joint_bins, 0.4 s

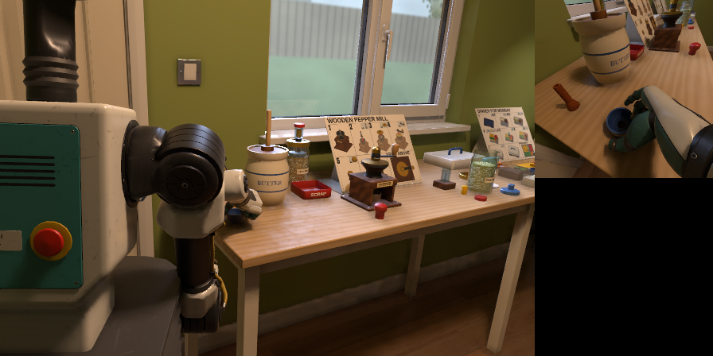R joints 24 -1 113 -14 -75 68, 593 -251 32, 55 36 -75, 54 -84 0, 52, tips 15 1 125, 15 93 126, 7 43 74, -10 40 66, -22 39 59. Torso joints 210. Base. Camera -515 -254 461, 96 -7 -28, -6 -100 4

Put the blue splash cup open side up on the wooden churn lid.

128 128 127 128 129 128 134 128 130 128 128 127 128 128 128 128 128 128 128 128 128 128 128 128 128 128
